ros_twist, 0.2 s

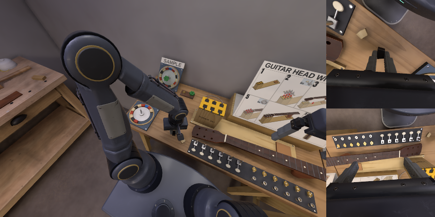R 297 -267 323, 0 0 -100, 0 100 0, 110. L 297 94 53, 1 0 -100, -49 87 -1, 17. Base. Camera 37 30 649, 51 25 -82, 44 -90 0

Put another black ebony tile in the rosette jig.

right_twist: {linear: {x: -0.001, y: 0.002, z: 0.001}, angular: {x: 0.00, y: 0.00, z: 0.00}}
right_gripper: {position: 0.110}
left_twist: {linear: {x: -0.018, y: 0.197, z: 0.066}, angular: {x: -0.01, y: -0.01, z: -1.56}}
left_gripper: {position: 0.000}
cmd_vel: {linear: {x: 0.000, y: 0.000}, angular: {z: 0.00}}
